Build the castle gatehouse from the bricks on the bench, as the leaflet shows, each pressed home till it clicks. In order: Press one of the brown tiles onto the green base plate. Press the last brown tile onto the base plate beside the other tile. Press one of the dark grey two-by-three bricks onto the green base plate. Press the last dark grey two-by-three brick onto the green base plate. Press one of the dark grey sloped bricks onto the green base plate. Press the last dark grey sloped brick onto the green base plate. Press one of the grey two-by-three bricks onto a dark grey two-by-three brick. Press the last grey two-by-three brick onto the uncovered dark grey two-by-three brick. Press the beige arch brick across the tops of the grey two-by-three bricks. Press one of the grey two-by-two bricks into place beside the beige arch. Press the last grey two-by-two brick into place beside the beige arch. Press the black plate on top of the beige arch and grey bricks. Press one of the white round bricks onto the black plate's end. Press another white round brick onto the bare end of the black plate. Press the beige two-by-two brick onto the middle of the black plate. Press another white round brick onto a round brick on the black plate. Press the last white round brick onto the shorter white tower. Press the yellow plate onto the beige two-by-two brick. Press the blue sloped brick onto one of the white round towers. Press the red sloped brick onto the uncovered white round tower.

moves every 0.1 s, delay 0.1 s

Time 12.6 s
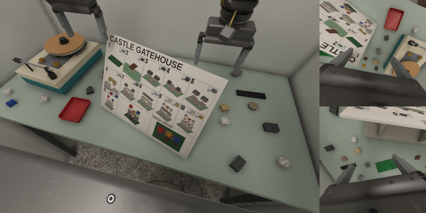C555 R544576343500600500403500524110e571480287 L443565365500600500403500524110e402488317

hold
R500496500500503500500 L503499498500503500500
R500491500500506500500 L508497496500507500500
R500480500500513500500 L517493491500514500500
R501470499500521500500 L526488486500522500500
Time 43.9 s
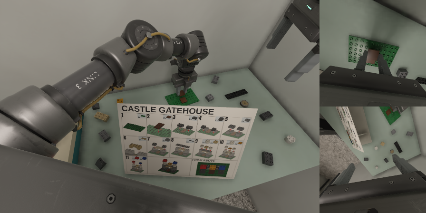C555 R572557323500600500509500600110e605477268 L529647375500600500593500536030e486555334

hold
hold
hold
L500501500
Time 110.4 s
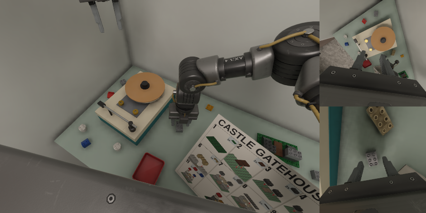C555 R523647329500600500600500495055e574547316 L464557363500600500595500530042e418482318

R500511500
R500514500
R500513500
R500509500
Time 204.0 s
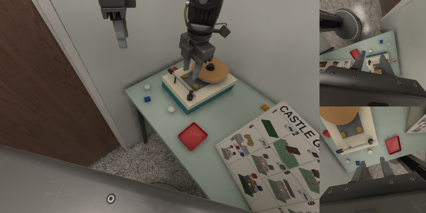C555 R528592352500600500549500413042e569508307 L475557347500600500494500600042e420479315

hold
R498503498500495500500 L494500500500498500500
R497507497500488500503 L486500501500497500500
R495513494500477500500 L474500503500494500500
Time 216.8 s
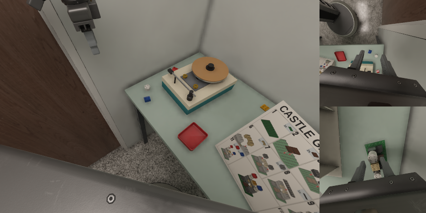C555 R658620287500600501573499568043e657538228 L452573359500600499463501593048e405492323

R500481500e498484500 L528548527501497500504e530527532
R500490499e499491501 L528548527501497499500e527536533
L528548528500497499500e529538531
L527549528500496500500e532537527
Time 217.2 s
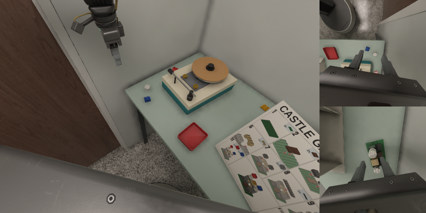C555 R658613287500600500573499569043e656534228 L463592369500600500459500591052e417505335

L527548527501496500503e534537524
L526550525501497500500e531544523
L524551523501497499500e529547520
L521554521501497500500e530546516
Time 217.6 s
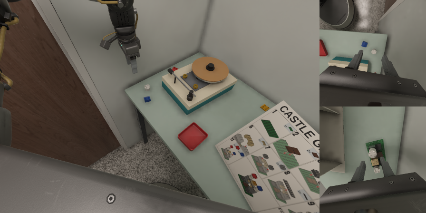C555 R658614287500600500573500569043e656534228 L473611379500600499455500589055e429521344

L518556520501497500500e530544512
L517555518501497500500e532543509
L517554517501497499500e529546506
L513547513501497499500e524544502
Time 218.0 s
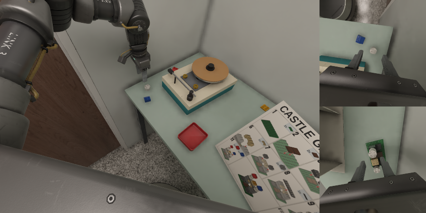C555 R658614287501600500573499569043e656534228 L480633386500600499451500587055e442538348

L509539510
L504524506501499500500
R499499500 L502513502
L500505500
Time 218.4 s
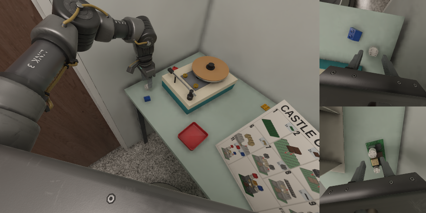C555 R658612287501600500573500569043e656533227 L484645390500600500449500586055e447547348

hold
hold
L499503500
L499506500
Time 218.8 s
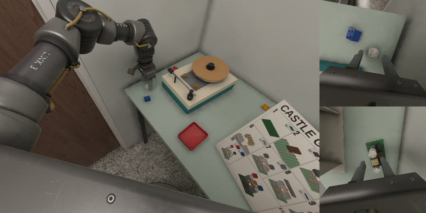C555 R658613287500600500573500568043e656534228 L484646390500600500449500586055e447548348

L499512500500501500500
L499514501500502500500
L499514500
L500509500500501500500
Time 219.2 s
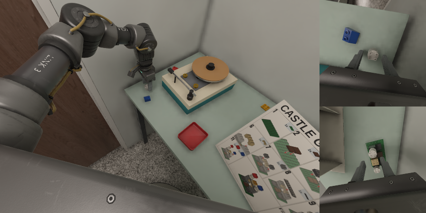C555 R658613287500600500573500569043e656534228 L483651390500600500450500587055e448552348

L500504500
hold
hold
L500500500500500500460
L500501500500500500460
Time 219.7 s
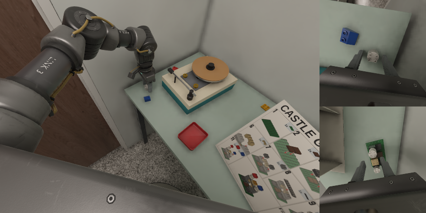C555 R658613287500600500573500568043e656534228 L483652390500600500451500587055e448553348

L500500500500500500460
L499500500500500500460
L499500500500500500469
hold
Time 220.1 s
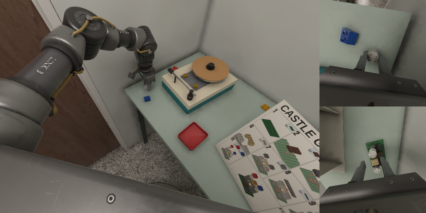C555 R658613287500600500573500568043e656534228 L483652390500600500451500587030e448553348

L500500500
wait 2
R495495502500499500500 L500494499
R488488506500497500500e498488506 L500487499
R478478512500494500500e495477513 L500476500
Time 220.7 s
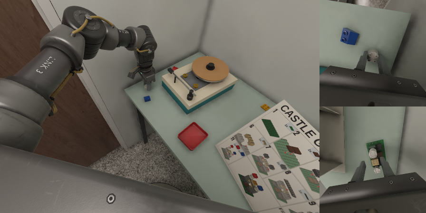C555 R656611288500600500572500570043e656532229 L483651390500600500451500587030e447551348

R469470516500491500500e493472516 L501467499500501500500
R464465518500489500500e490470520 L504458497500502500500
R462462520500489500500e488469522 L508451495499502500500
R461461520500489501500e484463523 L512446493499503500500
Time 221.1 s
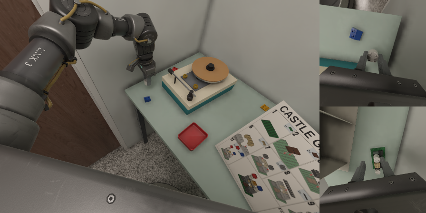C555 R643599295501600500562499579043e653521236 L485636389500600500452500588030e446541347

R460461519500488501500e480460523 L514444491500504500500
R460462513500488500500e478458516 L514444491500504500500
R459462506500488500500e478460509 L515443491500504500500
R459461498500489500500e481466502 L515443491499505500500
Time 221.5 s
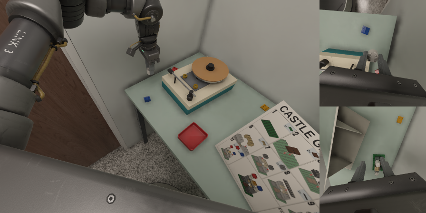C555 R627584301501600500549499587043e645505242 L491614385500600500457500590030e447526345

R459461491500489501500e484472498 L516443490500505500500
R458461487500488501500e484473495 L516443490500505500500e514461485
R458462486500488501500 L515443490500504500500e516458481
R459463487500489500500 L514445491500504500500
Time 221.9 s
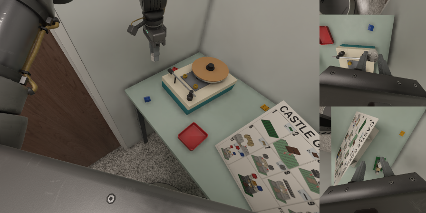C555 R611569297500600501534499594043e638494241 L497592382500600500463500593030e451511339

R462466488499490500500 L513449492500504500500
R470473491499492501500 L511461494e517474482
R480482494499495501500 L507474496499502500500e513481486
R491491498500497501500 L504488498
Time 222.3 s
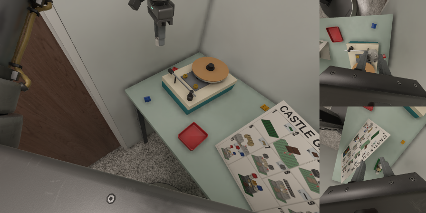C555 R599558293501600500524500597043e632486240 L501576379500600500467500594030e458500332

L502495500
R499500501
hold
hold
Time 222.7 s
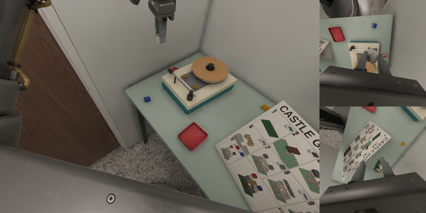C555 R598557293500600500522500597043e632486240 L501574379500600500467500595030e458499331

B500500498
B500500493
B500500486
B500500478
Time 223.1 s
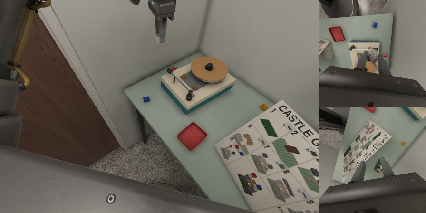C555 R598557293500600500522500597043e632486240 L501574379501600500467501595030e458499331

R501500499 L501500499 B500500470
B499500463
R501500498 L502500499 B499500457
B500500450
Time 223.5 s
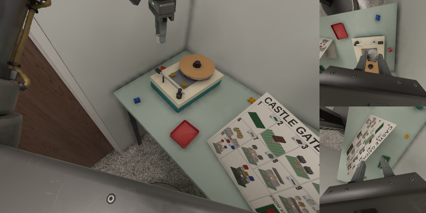C555 R598557293500600500522500597043e632486240 L501574379501600500467501595030e458499331

B500500443
B499500439
B499500434
R500499499500501500500 L500499499 B499500428
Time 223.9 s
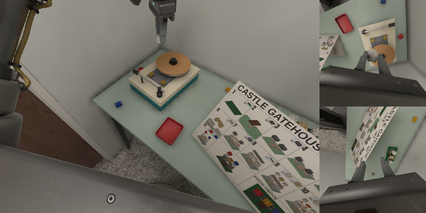C555 R598557293500600500522500597043e632486239 L502575379501600500467501595030e458499331

B499500426
B499500423
R500500499 B499500418
B499500417
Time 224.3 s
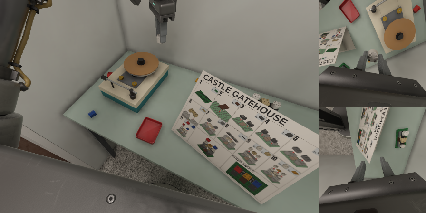C555 R599557293500600500523500597043e632486239 L502575379500600500467501595030e459499331

B499500415
L501499499 B499500415
B499500416
B499499417
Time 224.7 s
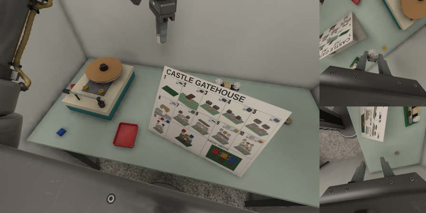C555 R599557293500600500523500597043e632486239 L502574379500600500467500595030e459499331

L499500500 B499499417
B499499420
B499499421
B499499425
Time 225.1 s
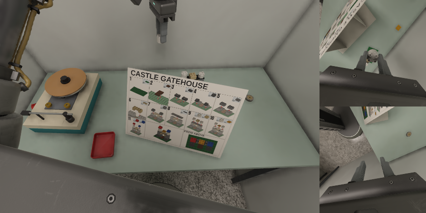C555 R599557293500600500523500597043e632486239 L502575379500600500467501595030e459499331

B499499431
L498500500 B499499434
B499499439
B499499445
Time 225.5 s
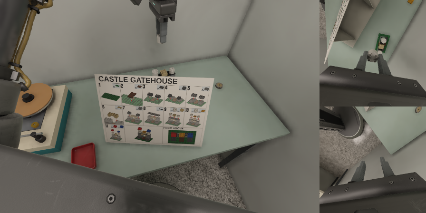C555 R599557293500600500523500597043e632486239 L502575379500600500467500595030e458499331

B499499451
R499500501 B499499458
B499499464
L498500500 B499499472
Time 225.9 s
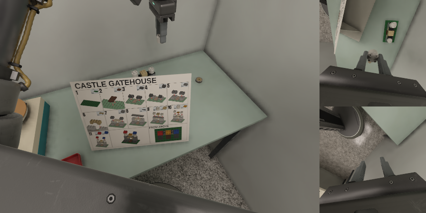C555 R598557293500600500523500597043e632486240 L502574379500600500467500595030e458499332

B499499479
B499499487
R498499501500499500500 L498500500
hold
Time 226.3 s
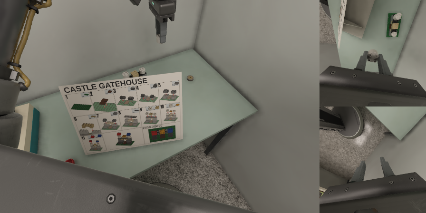C555 R598557293500600500523500597043e632486240 L501574379500600500467500595030e458499332

hold
R500500500
hold
hold
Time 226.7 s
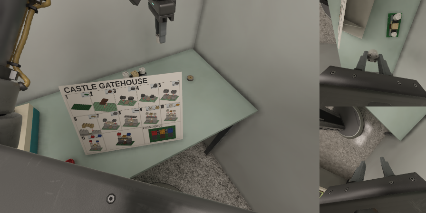C555 R598557293500600500522500597043e632486240 L501575379501600500467500595030e458499332

hold
hold
hold
L496506504500499500500 B500500500
L492514508500498500500
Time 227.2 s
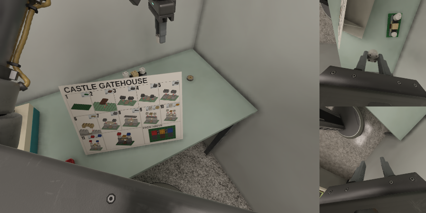C555 R598557293500600500522500597043e632486240 L501575379501600500467500595030e458500332

L486527515500496500500
L480537522500494500500
L476545526500493500500
L474548528500492500500
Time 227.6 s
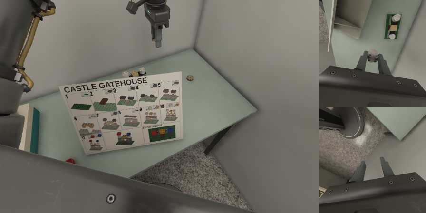C555 R598557293500600500522500597043e632486240 L495586386500600499462501592030e455509338

L474548528501492500500
L475548527501492500500
L475548527501492500500
L475547526500493500500e505547511
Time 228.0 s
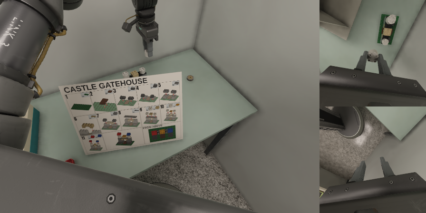C555 R598557293500600500522500597043e632486240 L485605396500600499452501588030e453524344

L479543523500494500500e509546508
L484537518501495500500e509541505
L491525511501497501500e509526502
L496514504e505514501
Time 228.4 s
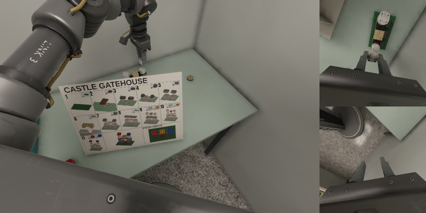C555 R598557293500600500523500597043e632486240 L478621405501600500445501584030e457540345

L499505501
hold
L500500500
hold
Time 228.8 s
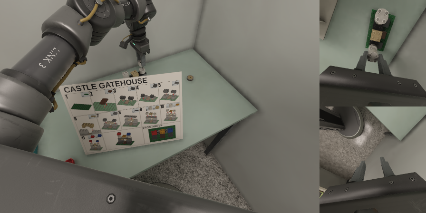C555 R598557293500600500522500597043e632486240 L477623406500600500445500583030e457541346

hold
L500501499
L499504499
L499509499
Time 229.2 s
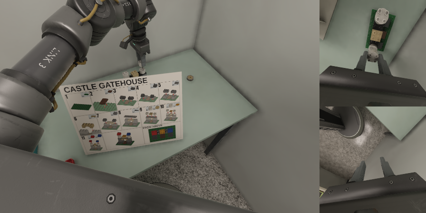C555 R598557293500600500522500597043e632486240 L477624405500600500445500583030e457541346

L499513500
L499515500
L500512500
L500508500
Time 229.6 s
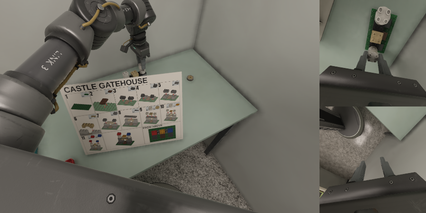C555 R598557293500600500522500597043e632486240 L477629405500600500445500583030e457545346

L500504500
L500502500
hold
hold
L500500500
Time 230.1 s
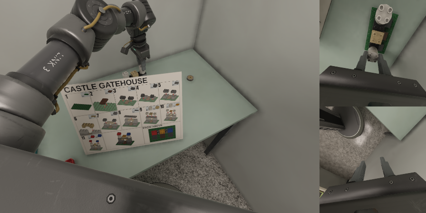C555 R598557293500600500522500597043e632486240 L477630405500600500445500583030e457546346

L500498500
L500498500500499500500
L501499500
hold
L501502500
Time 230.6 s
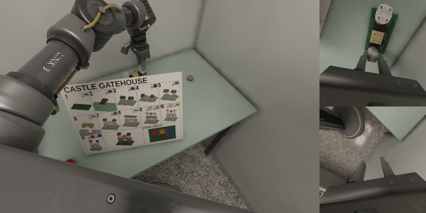C555 R598557293500600500522500597043e632486240 L477630405500600500444500583030e458546346

L500504500
L500506500
L500508500
L500510500
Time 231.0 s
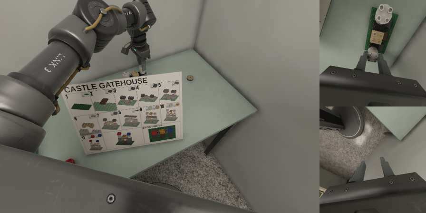C555 R598557293500600500522500597043e632486240 L477630406500600500444500583030e458547346

L500510500
L500508500
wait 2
L500504500
L500501500499500500513
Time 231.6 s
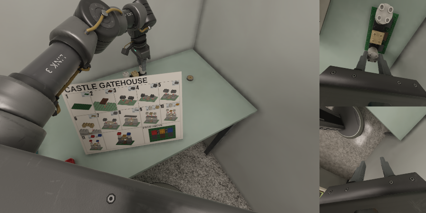C555 R598557293500600500522500597043e632486240 L477631406500600500444500583030e458547346

hold
L500500500500500500500
hold
hold
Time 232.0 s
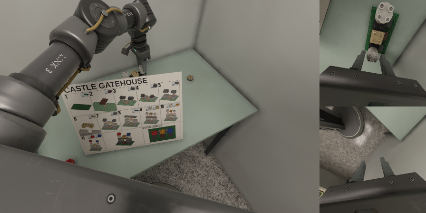C555 R598557293500600500522500597043e632486240 L477631405500600500444500583043e458547346

hold
hold
hold
L500494500
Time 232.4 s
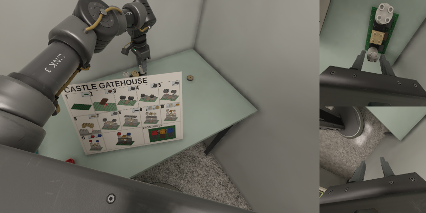C555 R598557293500600500522500597043e632486240 L477631405500600500444500583043e458547346

L499488499
L494480498500498500500
L487478496500495500503
L473481492500489499500
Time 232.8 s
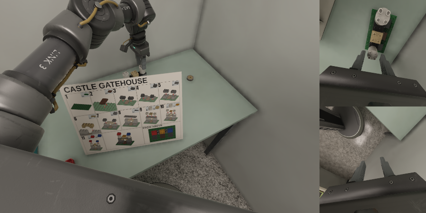C555 R598557293500600500522500597043e632486240 L475625405500600500442500581043e454541346

L461489487501483499506
L450496483501479499500e425485500
L446500481501478498503e426490495
L444503479501477498500
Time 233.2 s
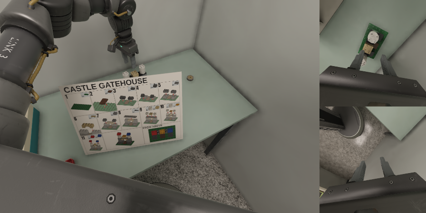C555 R598557293500600500522500597043e632486240 L458622399501600502423500564052e428535347

L445505478501476499503
L445506477501476499500
L444507478501476499500
L444511479501476499500
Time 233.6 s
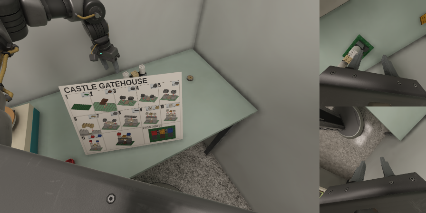C555 R598557293500600500523500597043e632486240 L436624391502600504407500536055e401537341

L445515481501476500500e451509476
L446519483502476500500e458511477
L446520487502476500500e464511478
L446521490502477500500
